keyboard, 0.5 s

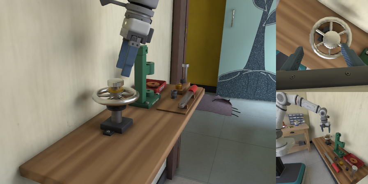R -38 136 595, -29 95 -6, -21 0 98, 80. Camera 314, 0 32 95, 100 0 0

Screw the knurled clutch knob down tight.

> d41 r35 s32 k3 e4 j20
